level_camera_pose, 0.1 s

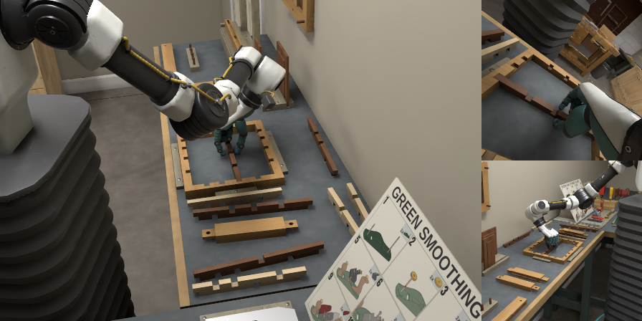R -69 777 1227, -3 100 -5, -99 -3 -15, 12, tips 15 28 124, 15 65 126, 7 44 68, -10 41 61, -21 38 56. Base. Camera 797, -3 55 83, 100 5 0
R483694557497600495401497485012t500500500i500500500m500500500r500500500l500500500 B500500500

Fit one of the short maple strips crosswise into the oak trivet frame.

R483693557497600495401496485010t500501500m500499505r500498503l500500502
